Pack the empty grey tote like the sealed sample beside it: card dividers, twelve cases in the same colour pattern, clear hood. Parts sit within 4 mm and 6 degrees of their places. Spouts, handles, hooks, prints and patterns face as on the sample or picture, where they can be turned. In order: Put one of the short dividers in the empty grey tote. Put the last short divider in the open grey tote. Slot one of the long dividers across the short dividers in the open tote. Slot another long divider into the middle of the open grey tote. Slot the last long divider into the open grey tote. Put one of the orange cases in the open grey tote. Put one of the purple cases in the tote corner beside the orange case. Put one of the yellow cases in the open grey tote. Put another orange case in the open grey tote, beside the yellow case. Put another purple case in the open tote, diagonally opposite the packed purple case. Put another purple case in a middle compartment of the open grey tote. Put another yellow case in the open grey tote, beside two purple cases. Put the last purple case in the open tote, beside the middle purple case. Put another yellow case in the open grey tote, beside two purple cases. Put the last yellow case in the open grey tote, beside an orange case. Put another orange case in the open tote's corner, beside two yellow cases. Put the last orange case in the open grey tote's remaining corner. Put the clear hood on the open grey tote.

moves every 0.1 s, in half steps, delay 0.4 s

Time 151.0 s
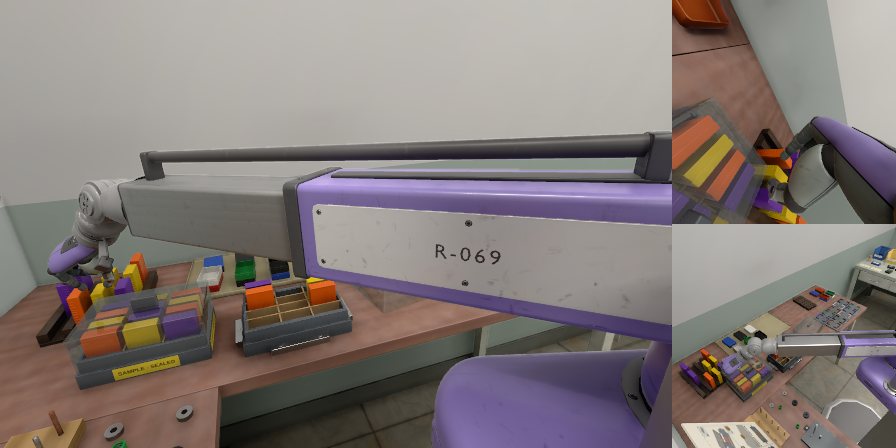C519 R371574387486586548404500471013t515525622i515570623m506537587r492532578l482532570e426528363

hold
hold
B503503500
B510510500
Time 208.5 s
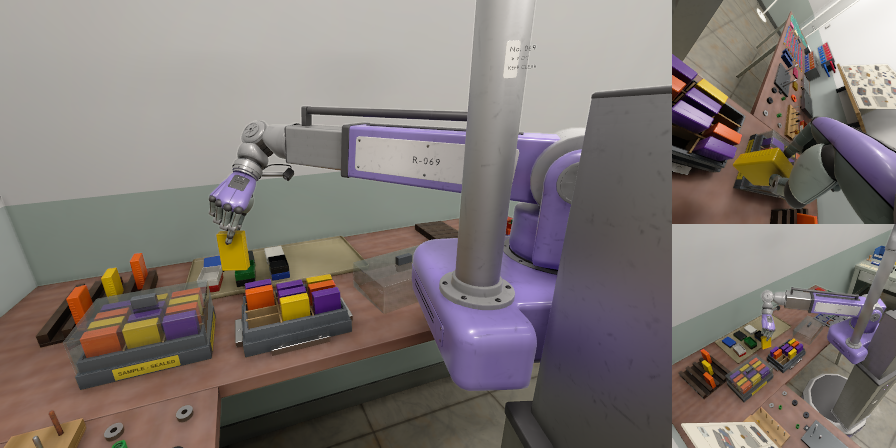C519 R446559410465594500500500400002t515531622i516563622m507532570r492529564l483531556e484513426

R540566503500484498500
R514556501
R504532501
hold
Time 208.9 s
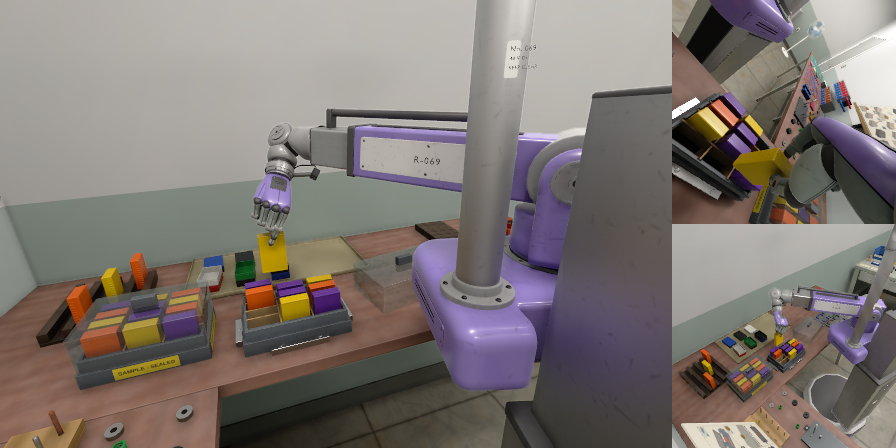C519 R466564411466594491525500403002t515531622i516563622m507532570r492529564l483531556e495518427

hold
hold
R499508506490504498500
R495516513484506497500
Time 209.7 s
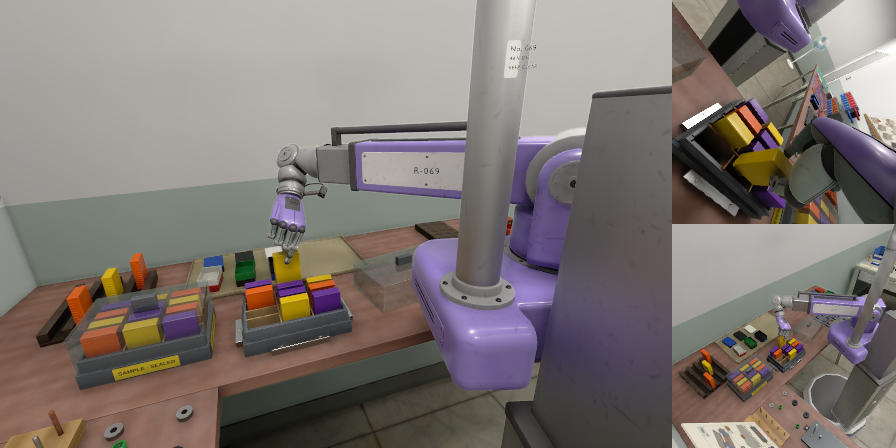C519 R469574412468594486527495404002t515531622i516564622m507532570r492529564l483531556e494526430

R502530498
R502538500
R502542498t502511496r500500499
R503536496502500502500t501509496i501492498
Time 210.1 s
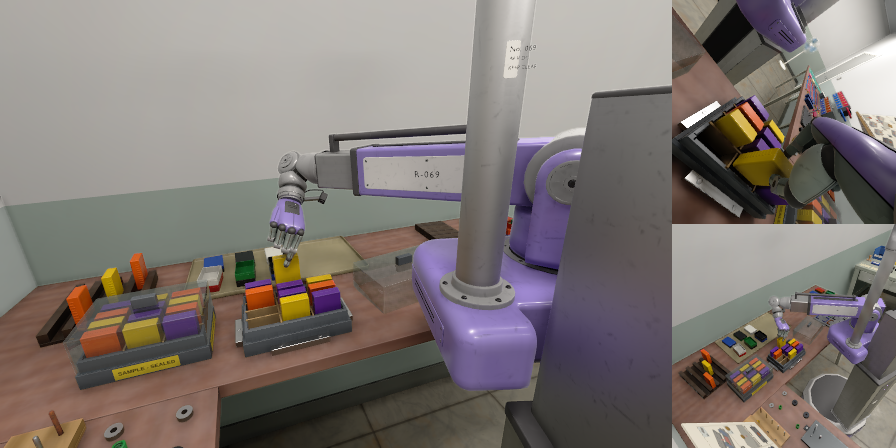C519 R468577413468593484526492404001t515532622i516564622m507532570r492529564l483531556e494529432

R503530494506500503500t501508497i501494499
R505522495508500501500t501506498i501496499m500500501
R503514496506500501500t500502500i500498500r500500499
R502508498t500499501i500499500m500500499r499500500l499500500
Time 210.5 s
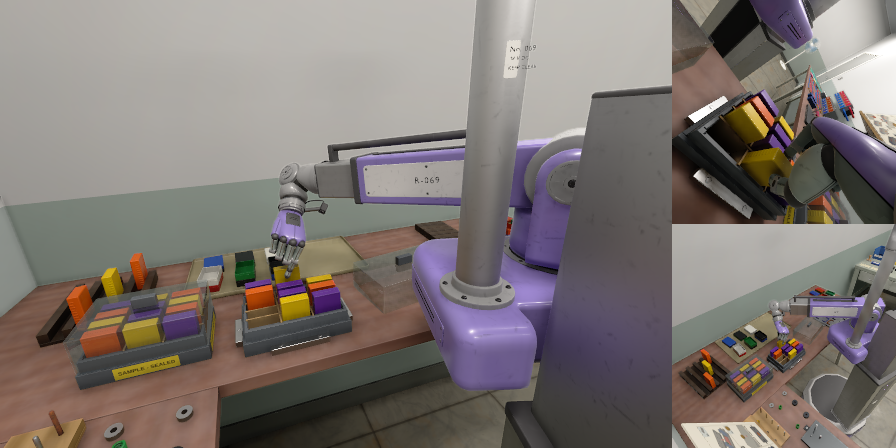C519 R468585413468593484526492404002t516531622i516564622m507532570r492529564l483531556e494536432

R502504502t500499500i499500500m500500499r499500500l499500500
R501500506r500500499l501500500
R500498508t500499499i500501500r501500500l501500500
R498498510t500497500i500503500m500500501l501500501
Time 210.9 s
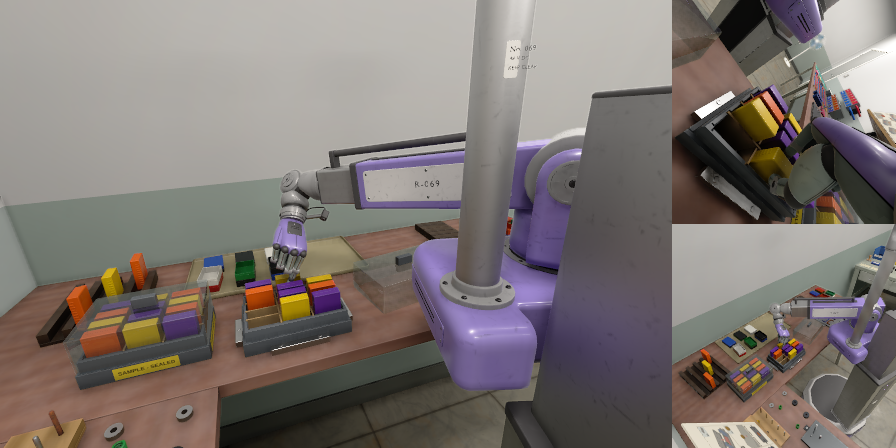C519 R468588412467594487526496404003t516530622i516564623m507532570r492529564l482531556e495538430

Rt500494500i500507500m500500503r500500503l500499504
Ri500506500m500502510r499501507l501499507
Rt500497500i500505500m500501508r499501505l500500505
Ri500501500m499503511l500501508
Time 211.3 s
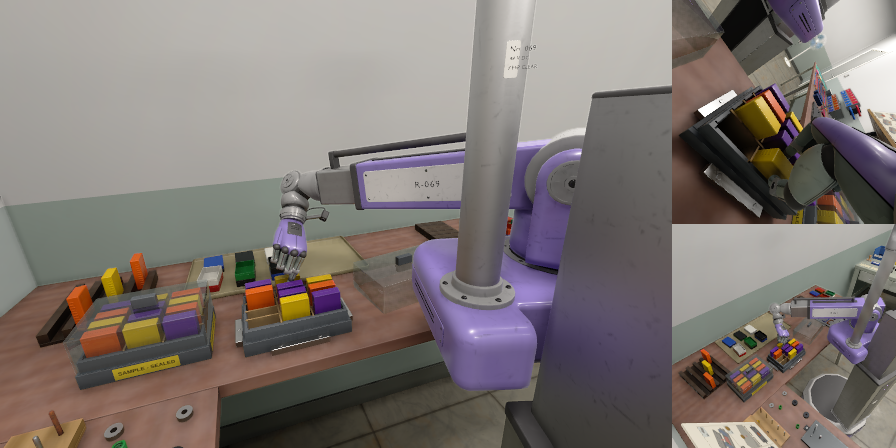C519 R468588413467594487526496404006t516528622i515567623m507532570r492529564l482531556e494538431

Ri500498500r500501503
Rm499503506r500501503l500501505
Rm500501503r500501503l500502504
Rt499501500m500501502r500501503l500501502
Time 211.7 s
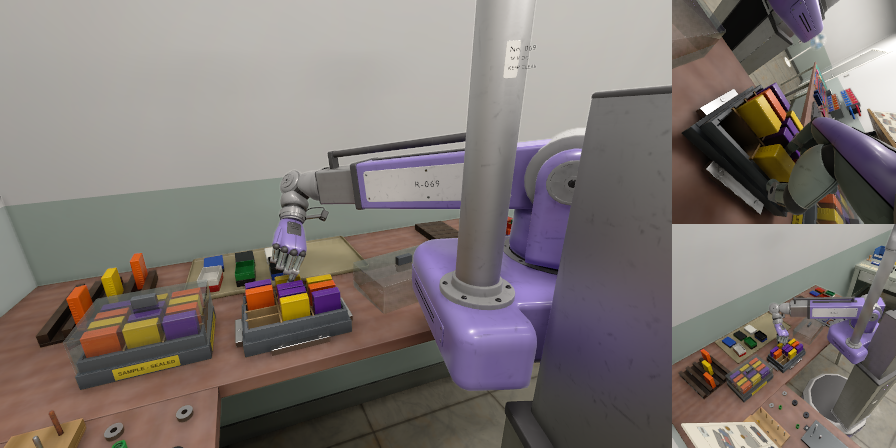C519 R468588414467594487526496404015t516524622i515574623m507533580r492530571l482531563e494538432

Rl500501502
R502490500r500500502l501500503
R502470500502502500500t500503499i500498500l501500502
R494448499502506502500t501508498i501493499m500499497r500499498l501500499
R469438500500518502500t500499500i499502500m500500499r500500499l501500499
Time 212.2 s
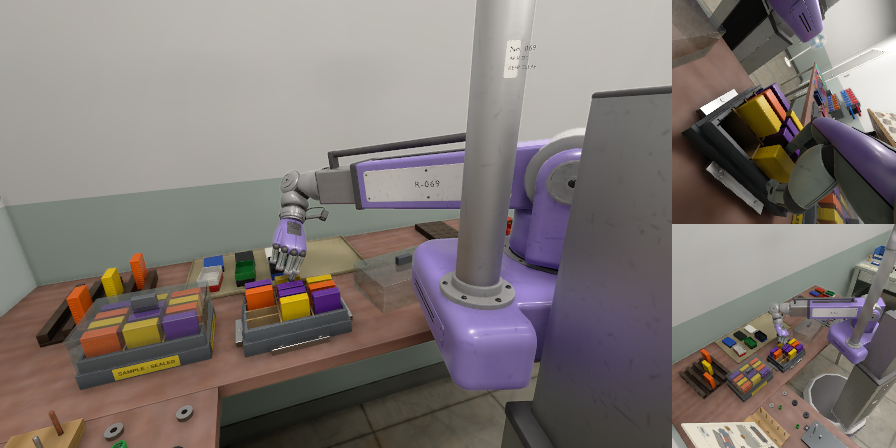C519 R468588414467594487526496404015t515524622i515571623m506536586r492531576l481532568e494538431

R441444501499528504500t500498500i500502500m500500501r500500501l500501501
R412464504499538504500t500502500i500498500m500500501r499500500l500500501
R398482503501540506500t501509498i501491499m500498496r500499496l501499497
R393492506501544506500t501510498i501490499l502499496
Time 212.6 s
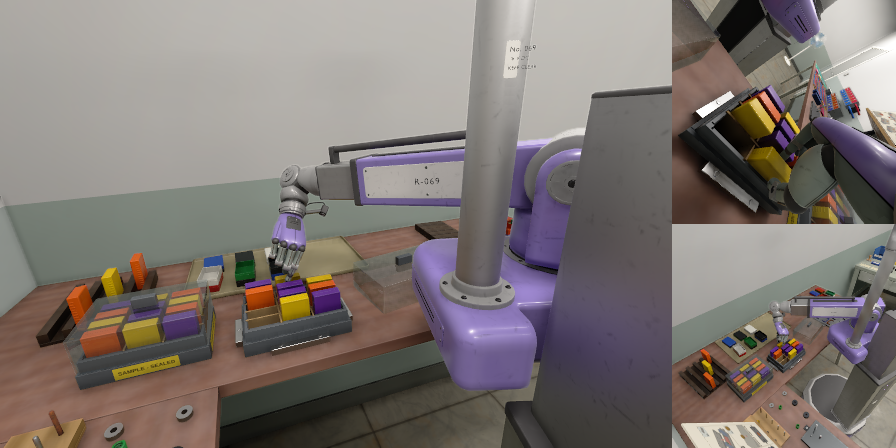C519 R467582414466593489524497403008t515529621i516567622m506536585r492531577l482532569e494531431

R395494505503544507500t499495501i499505500m500501502r500500501l500501502
R398496503503544507500t499491502i499508501m500501503l500501502
R400496502502544509500l500501502
R402498504502544509500m500501502l500501502
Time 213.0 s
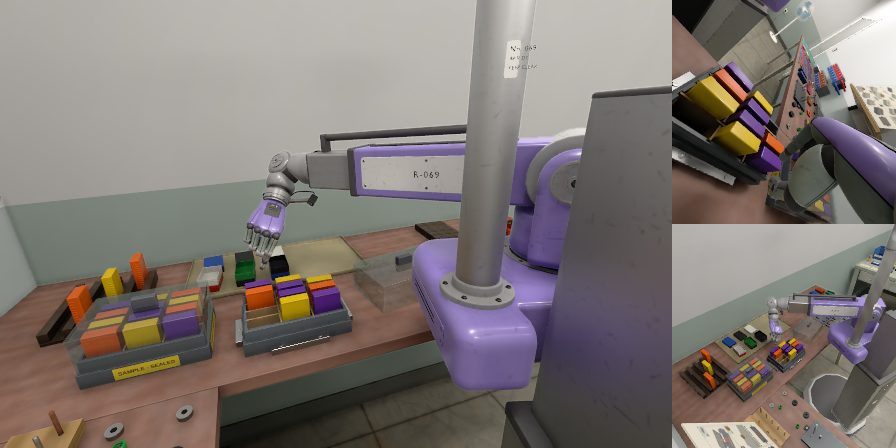C519 R450576415463593497500497400003t516532620i516564622m506535584r492531575l482531568e485527430

R406498505503544507500m500501501
R406498505503544507500
R404500502503544507500
R404500502505542507500
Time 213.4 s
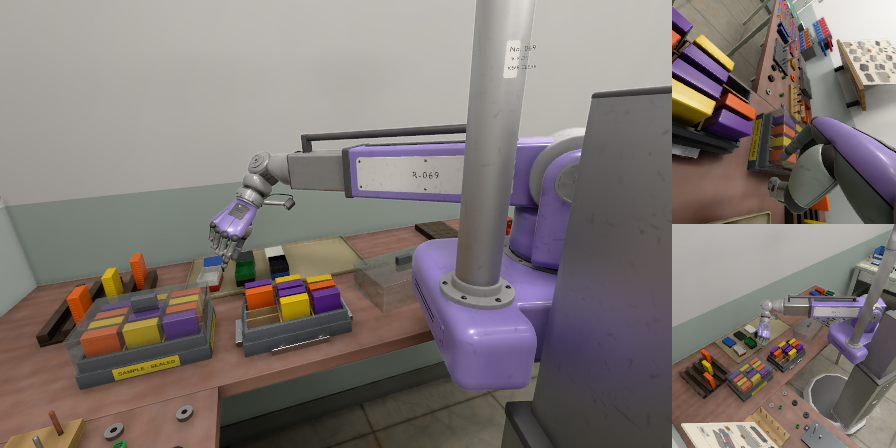C519 R430575416461592509472498404013t515525622i515570623m506536586r491531578l482532569e475527426

R402502504505544505500
R400500504505544505500
R398502503505544505500
R393502504505544505500
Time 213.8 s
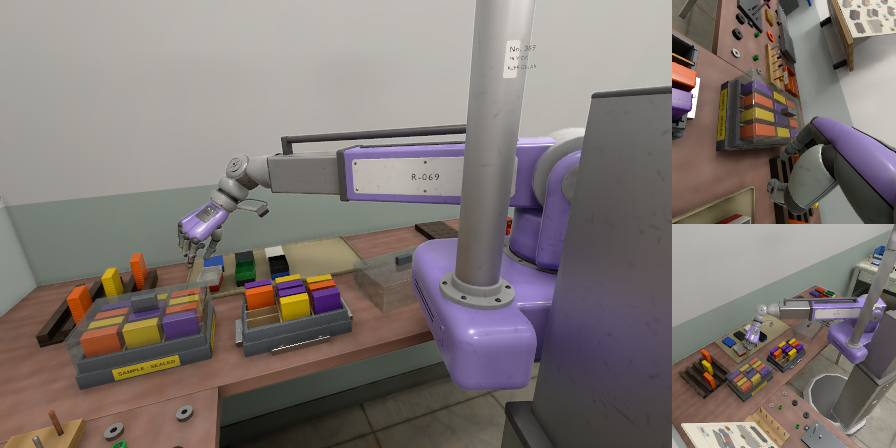C519 R412575417463590522446498416014t515524622i515570623m506537587r491531578l481533570e464528420

R393504504506542503500
R391504504506540503500
R393506504506538503500
R406506505506532503500
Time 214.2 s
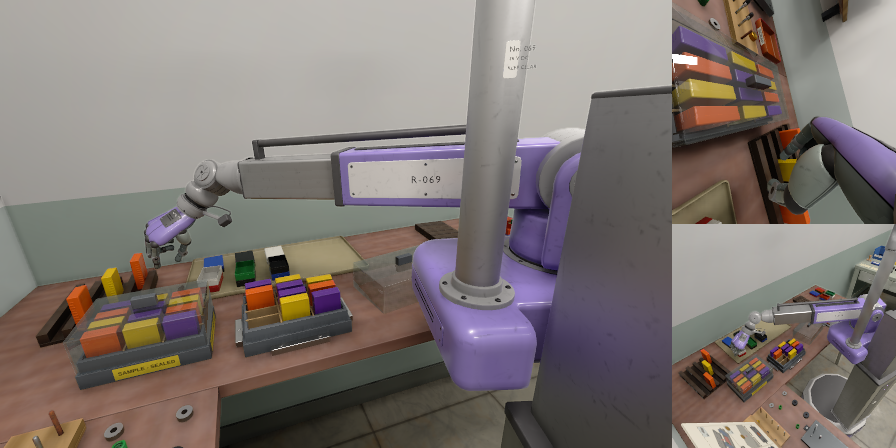C519 R390576419471589536422499437014t515524622i515570623m506537587r491531578l481533570e449528413

R426504502506524503500
R461502503504514503500
hold
hold
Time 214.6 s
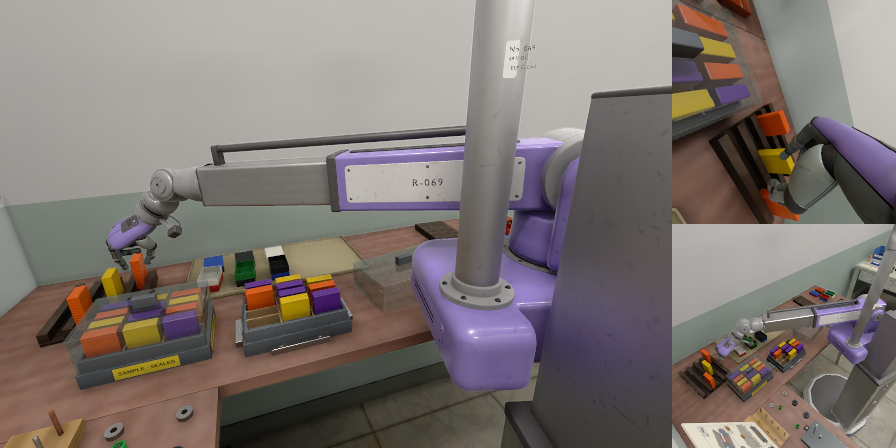C519 R372577420479588543410500456014t515524622i515570623m506537587r491531578l481533570e429530406

hold
hold
B503506500
B509517500
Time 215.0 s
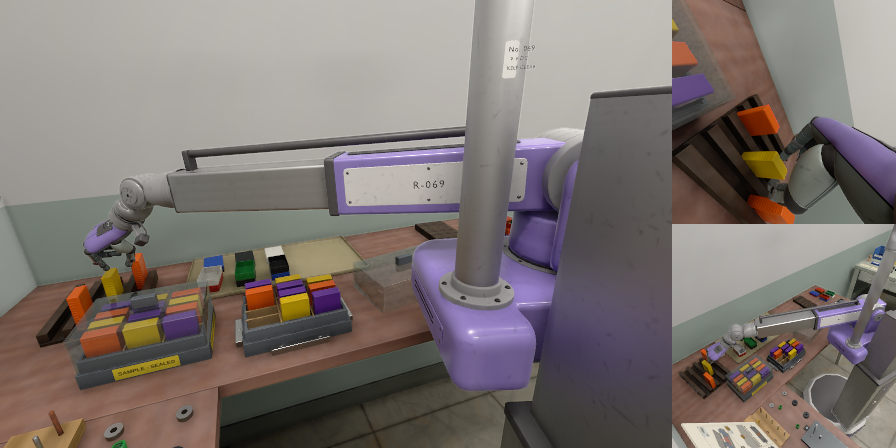C519 R365577420482587546407500464014t515524622i515570623m506537587r491531578l481533570e424530404

B515528500
B516530499
B512523499
hold
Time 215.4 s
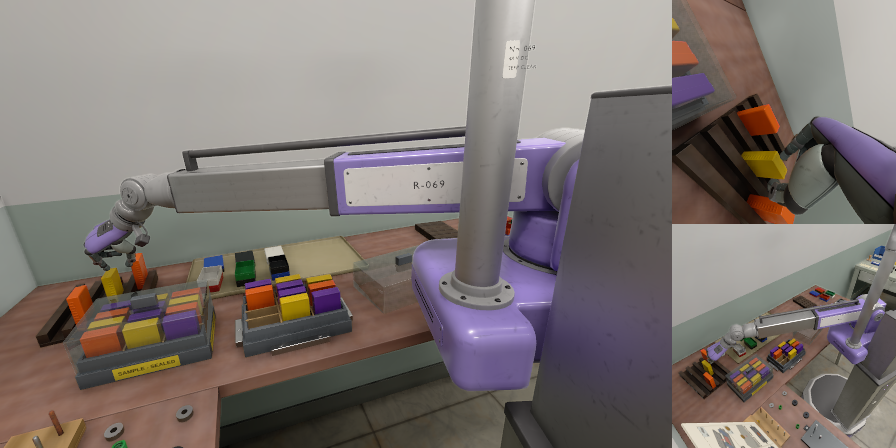C519 R364577420481586547407500463014t515524622i515570623m506537587r491531578l481533570e421531405

hold
hold
hold
hold
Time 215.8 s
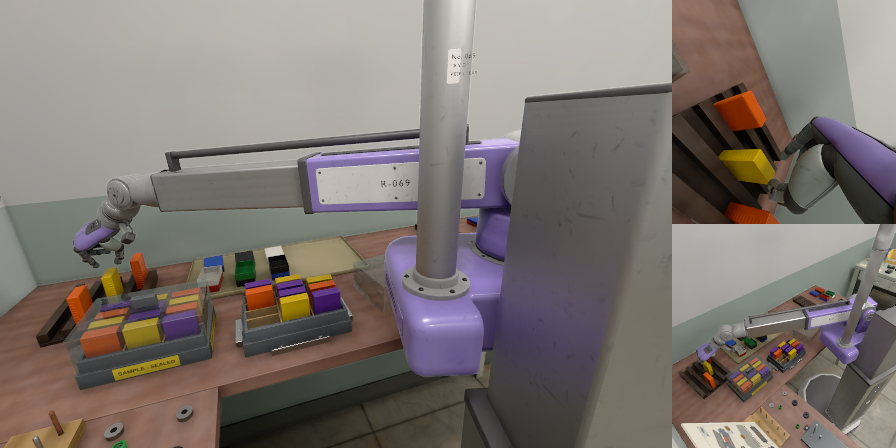C519 R352578427482587546407500464014t515524622i515570623m506537587r491531578l481533570e412530411

hold
hold
R502512498
R500528498
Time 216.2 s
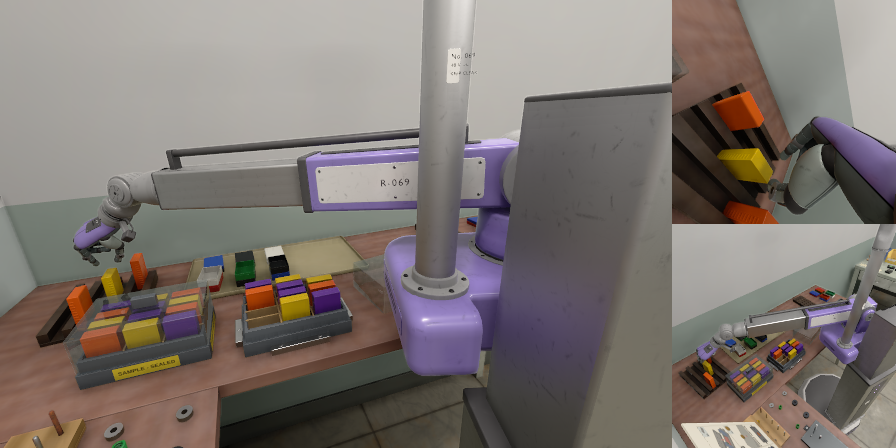C519 R354578427482587547407500464014t515524622i515570623m506537587r491531578l481533570e412531410

R500542498
R500542500t500502500i500498500
R502536500t500505500i500495500
R502524500
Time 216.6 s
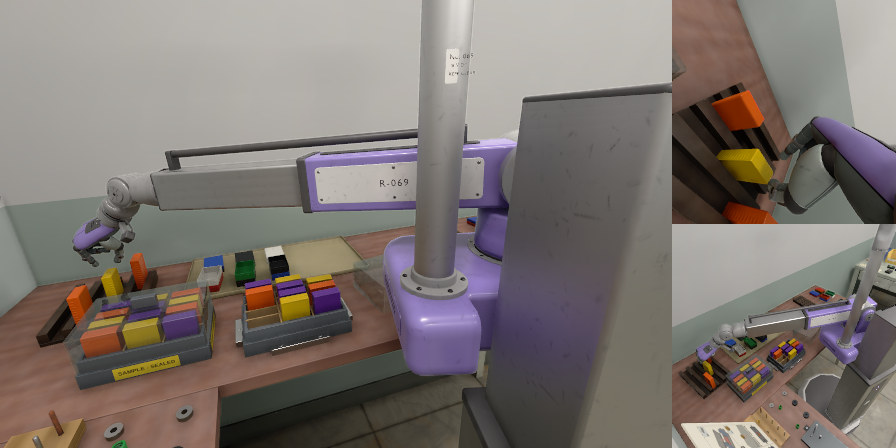C519 R354579426482587547407500464014t515524622i515570623m506537587r491531578l481533570e412533410

R502512500t500504500i500495499
Rt500504500i500495499
Rt500504500i500497500
Rt500503499i500500501l501500500
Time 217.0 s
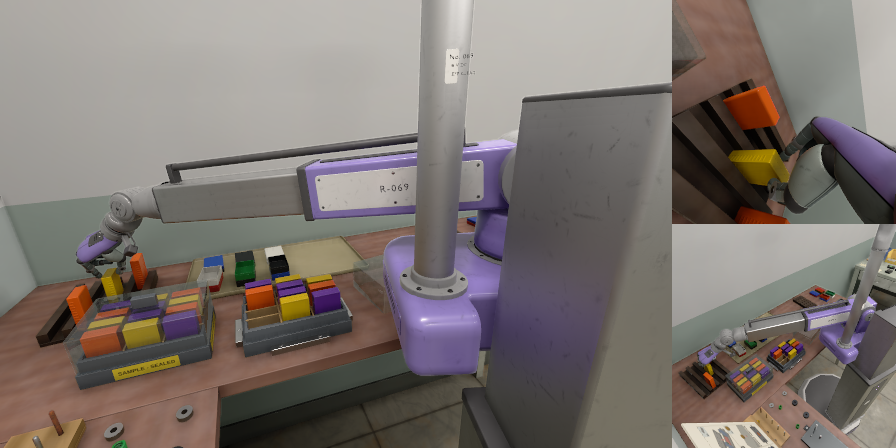C519 R353587426482587547407500464010t515527622i515567623m506537587r491531578l481533570e412539410

Rt501507497i501495499m500499497r500499497l501499498
Rt502510496i502489498m500498496r500499496l502499496
Rt501509497m500498496r500499496
R502490500t501510497m500498496r500499496l502500496
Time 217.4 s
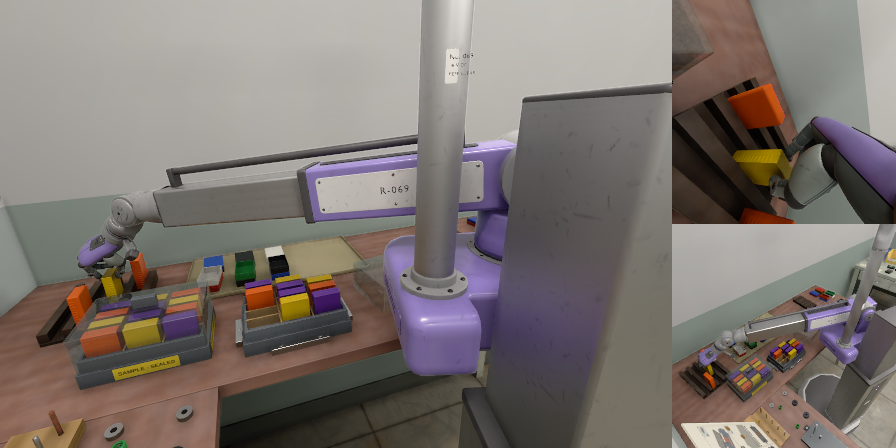C519 R353588426482587547407500464006t515530622i515565623m506537587r491531578l481533570e412540410

R502480500t501512497i501489498m500498496r500499496l502499496
R502460500m500499496r500499496l501499496
R502442500m500499496r500499496l501499496
R511424498500506500500t501513496m501499496r500499496l501499496
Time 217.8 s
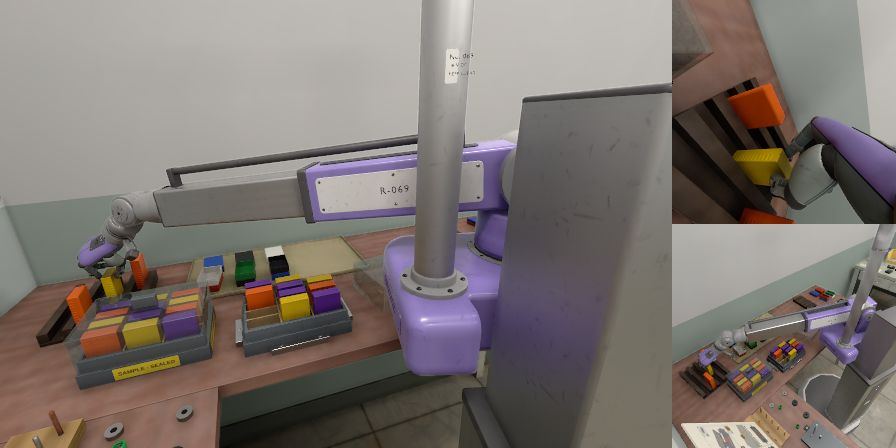C519 R353588426482587547407500464003t515531621i516563622m506535583r492530575l483531566e412539410

R524412492500516500500m501499496r500499496
R548416483500528500500m500499496r500499496l500500498
R574436473500536500500m500499496r500500496
R594456467500542500500
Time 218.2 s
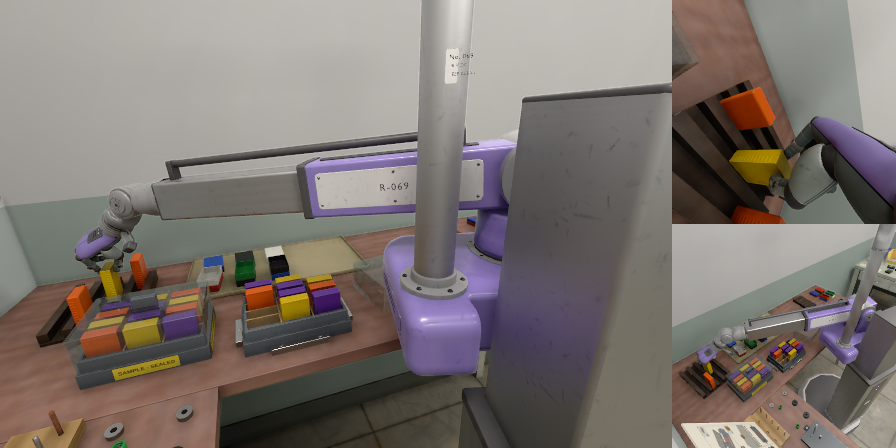C519 R353580426482587547407500464002t515530622i516563622m506533578r492529570l484530561e412531410

R600468464500544500500m500500497r500500497l500501499
R598472465500544500500
R596478467500544498500
R593482469500544498500
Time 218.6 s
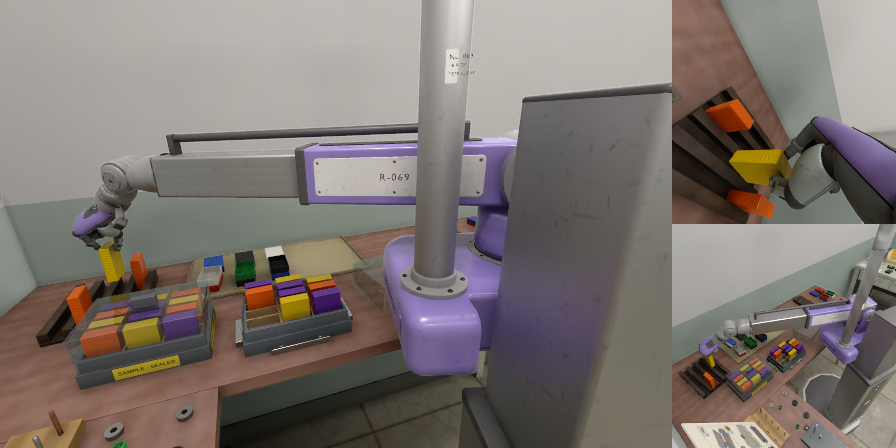C519 R364566423491587549402500482002t515530622i516563622m507532573r492528567l483530558e422520400

R593484469500544498500
R591486468500544498500
R591490470500544498500
R589492470500544498500
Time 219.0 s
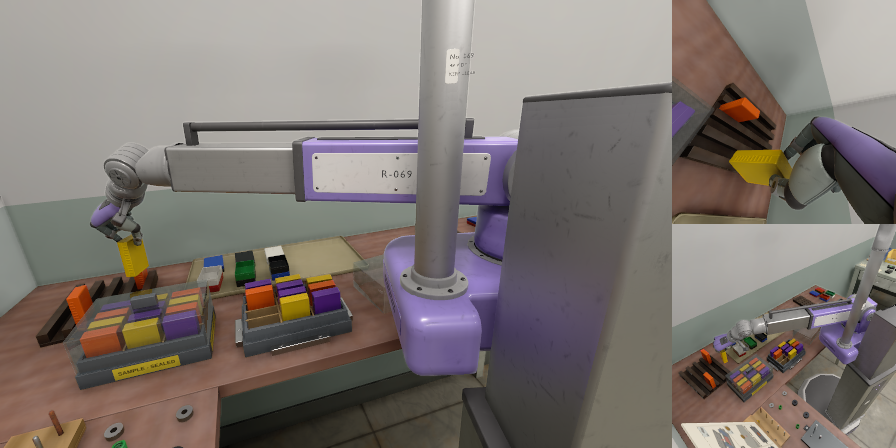C519 R382561417505587549401500510002t515530622i516563622m507532571r492528565l483531556e435516388

R589496472500544498500
R591498470500544498500
R593500471500546498500
R593500471500546498500
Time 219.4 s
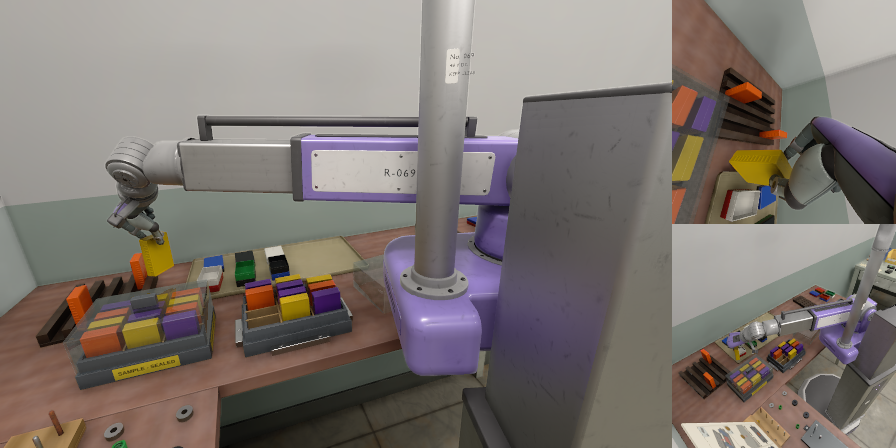C519 R400559411518587546407499538002t515530622i516563622m507532570r492528565l483531556e444515377

R593500471498544498500
R595500469498544498500
R597500469498544498500
R602502468500544498500
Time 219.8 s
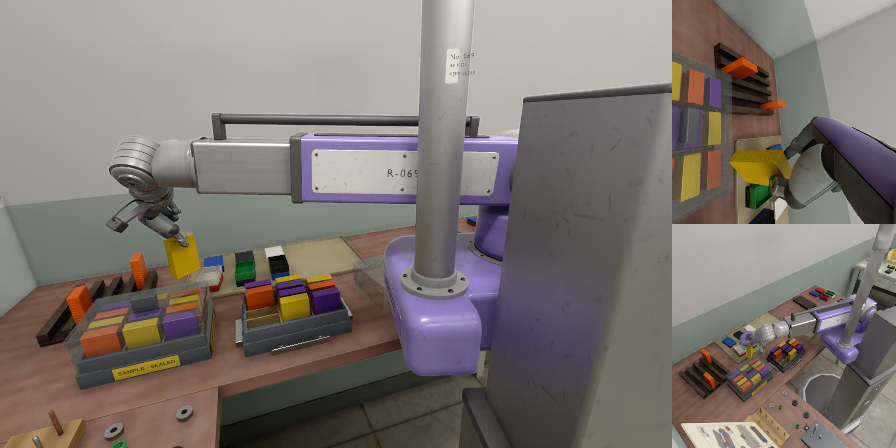C519 R417559405531587539422499563002t515530622i516563622m507532570r492528565l483531556e452515370

R606504467500544498500
R604516469498542498500
R591536472498540498500
R567556480498530498500
